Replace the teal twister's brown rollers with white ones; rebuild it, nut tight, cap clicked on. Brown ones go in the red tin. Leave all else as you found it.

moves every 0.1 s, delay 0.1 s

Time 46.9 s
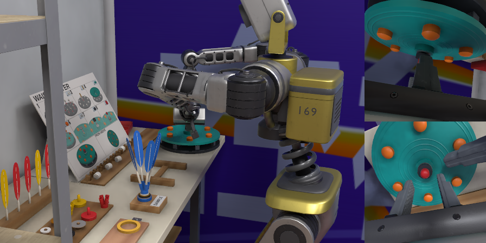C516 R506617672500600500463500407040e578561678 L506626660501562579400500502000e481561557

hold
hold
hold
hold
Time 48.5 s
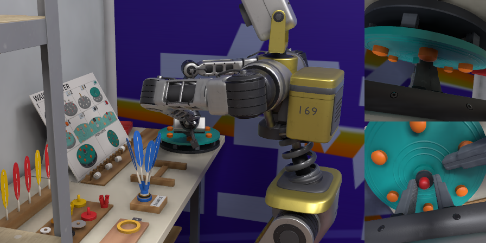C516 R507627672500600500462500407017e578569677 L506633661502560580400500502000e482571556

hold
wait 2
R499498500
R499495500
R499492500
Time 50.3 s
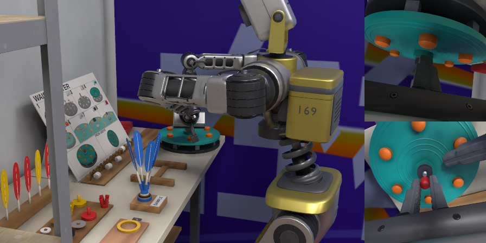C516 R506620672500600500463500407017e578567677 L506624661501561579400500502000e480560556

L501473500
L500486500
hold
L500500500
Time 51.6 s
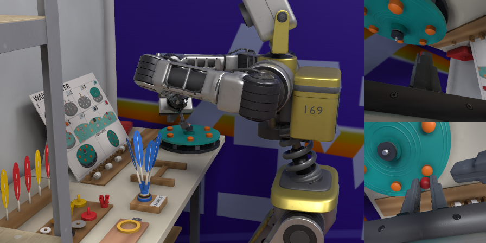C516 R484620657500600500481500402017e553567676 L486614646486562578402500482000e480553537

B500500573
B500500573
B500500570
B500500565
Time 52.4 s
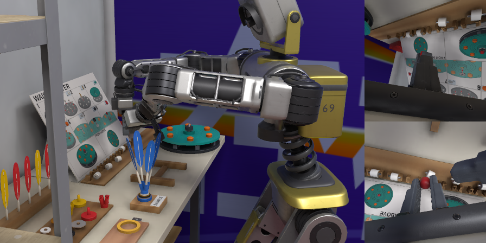C516 R450620619500600500518500402017e508567661 L456614608459562568414500448000e490553505

L501500501
R501500502 L501500502
R500500501
hold
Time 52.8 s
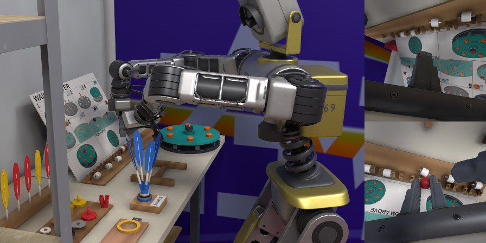C516 R450620618500600500519500402017e507567661 L456614608459562567415500447000e491553505

hold
hold
R503510507500502500500 L508494497498502502500
R507520515500504500500 L518488493495505504500
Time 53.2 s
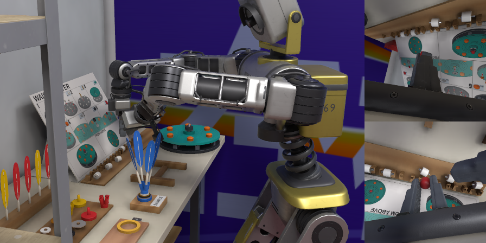C516 R450620618500600500519500402017e507567661 L456614607459562567415500448000e491553505

R509526520500505500500 L530480488491508506500
R509529519500505500500 L538475485489510507500
R506533514500504500500 L542473484488511507500
R503535508 L543472483488512507500
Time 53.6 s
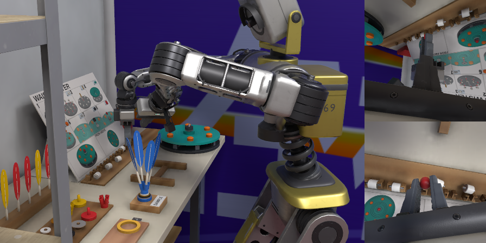C516 R453634626500600500511500401017e514570665 L472603601461567563409483462000e494536501

R502529503 L543472483488512507500
R500519500 L541473483488512507500
R500509500 L533479487491510506500
L523486491494507504500
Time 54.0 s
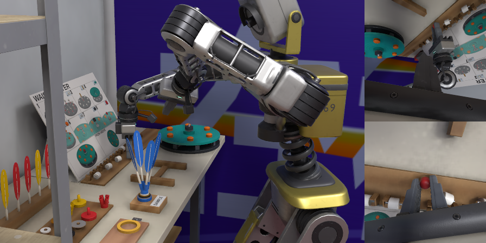C516 R454643627500600500511500401017e513573664 L489592594464573558407468482000e502519498

L512493495496504501500
hold
hold
hold
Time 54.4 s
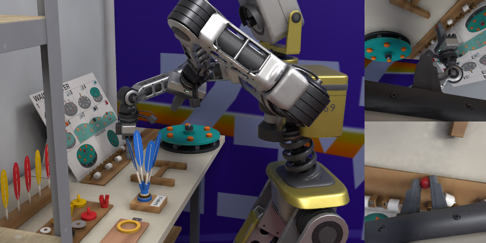C516 R454643627500600500511500401017e514573664 L492590593465575557407467486000e504516498

hold
hold
L501499501
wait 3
R500500500500500500513
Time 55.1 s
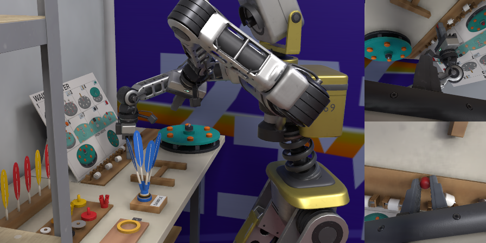C516 R454643627500600500511500401017e514573664 L493590593465575557407467486000e504516498

hold
hold
hold
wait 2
R500489500 L501498488501498497500
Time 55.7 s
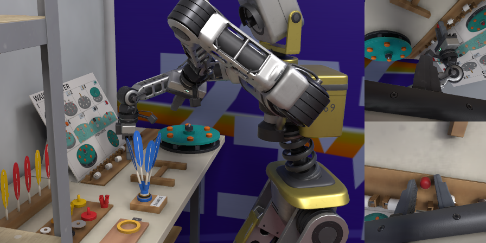C516 R454643627500600500511500401030e514573664 L493590593465575557407467486000e504516498

R501478500500502500500 L501495474503495494500
R504474502500512500500 L502492459504492490500
R507477506500524500503 L502491449504490486500e510496444
R511485510500536500500 L503490444504489485500
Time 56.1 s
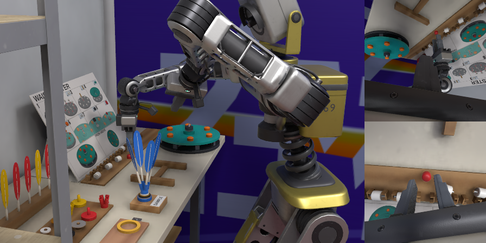C516 R456634628500600500492500400033e516570667 L493587577470577557405482474000e505515480

R514492513500544500500 L503489442504488485500
R516496514500548500500 L503489441504488484500
R516497513500548500500 L503489441503488484500
R515496513500548500500 L503489442502488484500e535522440
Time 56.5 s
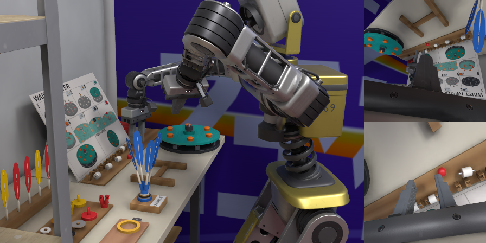C516 R462631634500600500430500428033e524567671 L494582551477579557410505457000e516520450

R515496514500549500503 L503489442502488484500e540525446
R516497514500549500500 L503489442502488485500e542528453
R516496513499548500500 L503489445502488485500e541527462
R516496514499548500500 L502491455501490488500e534521474
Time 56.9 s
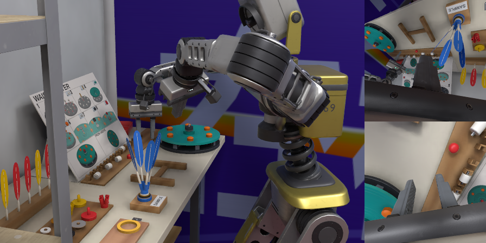C516 R469629640499600500400499494036e532564674 L496577526485581557423527442000e533532429

R515497514500549500500 L501494468500493491500e524513484
R515497514500549499500 L501497484
R516496514500548499503 L500499495
R516496513500548500500 L499500499500500500500
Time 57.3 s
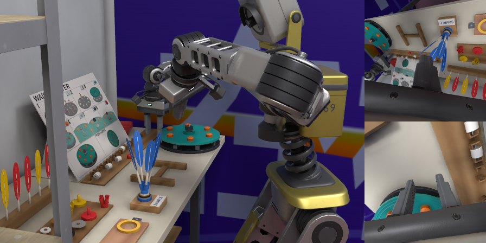C516 R476627646500600500422500562039e540560676 L496575518488582556429533437000e540536425

R515496513500549500500
R515496513500549500500 L500500500
R515497514500548500500
R515496514500548500500e518494501
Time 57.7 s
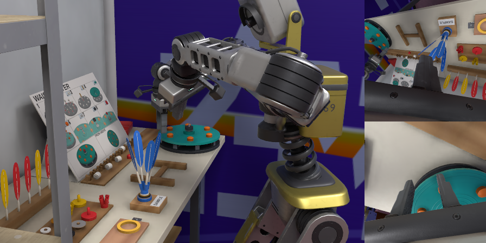C516 R483626652499600500484500599039e549555677 L496575517488582556429533437000e540536425

R516496513500548500503
R516496513500549500500
R516497514500549499500
R515496514500548500500
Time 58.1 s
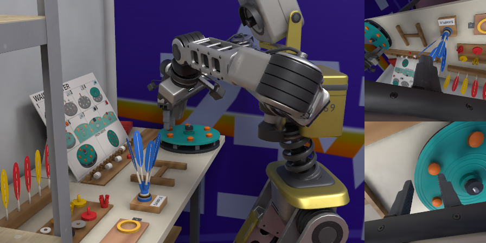C516 R490624658500600500554500584042e557552677 L496575517488582556429533437000e540536425

R515496514500548500500e520494498
R516496513500548500500
R515496513500548500503
R516497514500549499500
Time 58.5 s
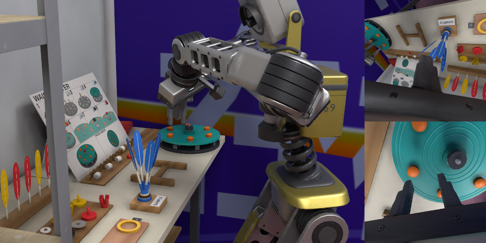C516 R496623663499600500594500535042e563549676 L496575518488582556429533437000e540536425

R516497514500549499500
R515496514500548500500e517494495
R515496513500547500500e517496495
R514496512500543500500e514495495
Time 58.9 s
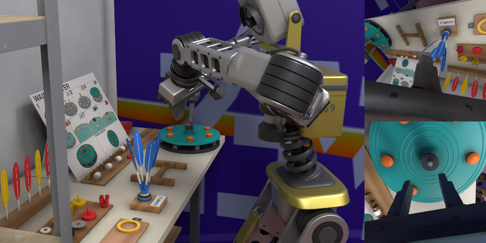C516 R503621670500600500589500455045e572545673 L496575517488582556429533437000e540536425

R511497510500536500500e511496496
R506499506500521500500
R502500502500507500500
hold
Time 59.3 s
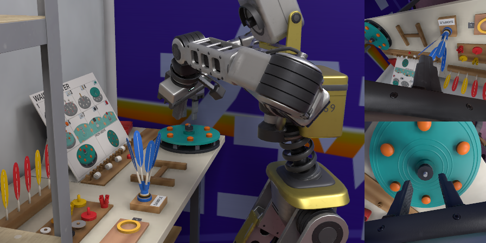C516 R506620672500600500569500427045e576544672 L496575517488582556429533437000e540536425

hold
R500507500
R500515500500498500495
R501519500500497500500
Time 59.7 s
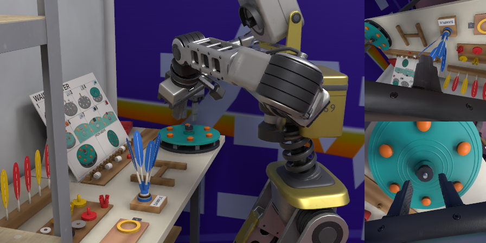C516 R507623672500600500570500428039e575544672 L496575517488582556429533437000e540536425

R501519500500497500500
R500515500
R500511500
R500506500
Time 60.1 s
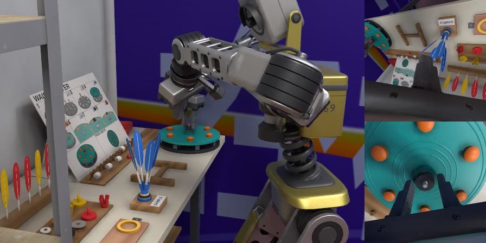C516 R507630672500600500572500430040e572545673 L496575517488582556429533437000e540536425

hold
hold
R500500500500500500460
hold
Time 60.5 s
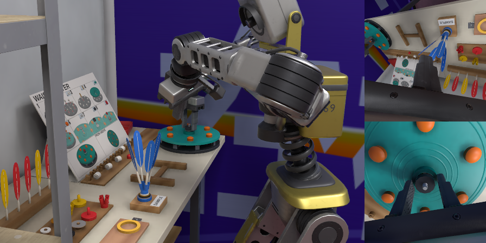C516 R507631672500600500572500430030e572545673 L496575517488582556429533437000e540536425

hold
hold
R500500500500496500500
R500500500500477500500
R500500500500456500500e501501500
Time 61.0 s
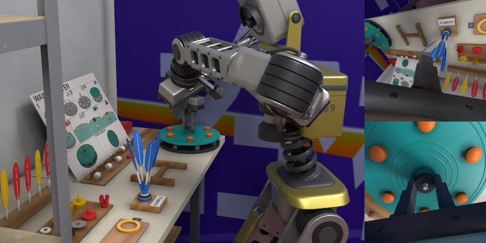C516 R507631672500600500576500435030e572545673 L496575517488582556429533437000e540536425

R500500500500446500500
R500500500500445500500
R500500500500445500500e501501500
R500500500500445500500
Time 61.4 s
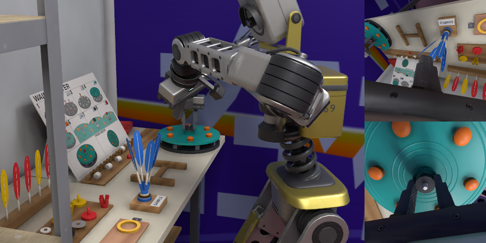C516 R507630672500600500600500508030e572545673 L496575517488582556429533437000e540536425

R500500500500445500500
R501500500500445500500e501500500
R501500500500444500500
R501500500500444500500e502501500
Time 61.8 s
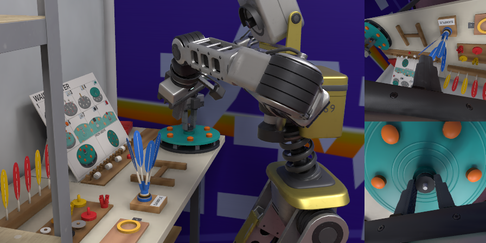C516 R507630672500600500561500579030e572545673 L496575517488582556429533437000e540536425

R501500500500445500500
R501500500500445500500
R501500500500445500500e502501500
R501500501500445501500
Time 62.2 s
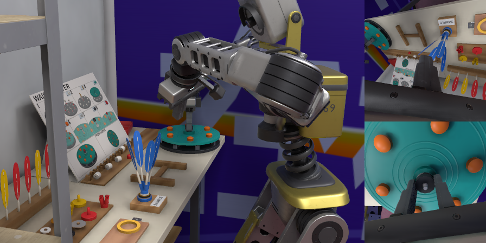C516 R506630672500600500482500598030e572546673 L496575517488582556429533437000e540536425

R501500501500445501500
R501500501500445500500e501501500
R501500501500444500500
R501500501500444500500
